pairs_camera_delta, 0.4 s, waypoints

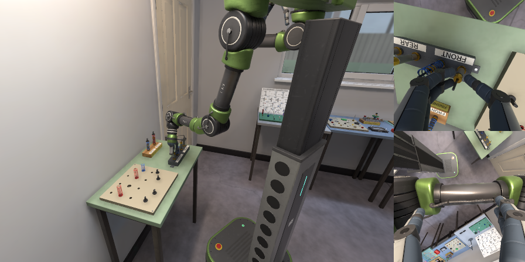R 402 -567 959, -2 90 43, -63 -34 70, 126, tips 0 -75 146, 12 74 147, -12 74 147. L -147 140 1168, 1 80 60, -16 59 -79, 17, tips 0 18 146, 12 -16 146, -12 -16 147. Base. Camera 1537, 2 -90 -43

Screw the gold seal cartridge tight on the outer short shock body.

R: position x=+0 y=+0 z=+0 | L: position x=+3 y=-1 z=+0 rotation rx=+1.0 ry=-50.3 rz=-24.3 grip=-1 thumb thumb_x=+0 thumb_y=-1 thumb_z=+0 index index_x=+0 index_y=+0 index_z=+0 middle middle_x=+0 middle_y=+0 middle_z=+0 | base forward=+0 left=+0 turn_left=+0.0
